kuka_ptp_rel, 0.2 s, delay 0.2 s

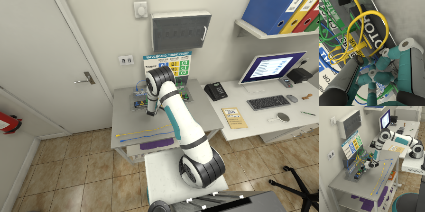R joints -17 58 109 44 -49 -114, 688 60 894, 80 -30 -53, 22 95 -20, 16, tips 0 -4 143, 26 -8 108, 16 21 108, -9 14 147, 20 7 93. Torso joints 795. Base. Camera 13 173 1732, 58 -12 -81, -20 -98 0

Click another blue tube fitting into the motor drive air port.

PTP_REL {A1 -2.29, A2 0.73, A3 -2.35, A4 9.55, A5 -0.05, A6 -3.10}
GRIP(0.6)
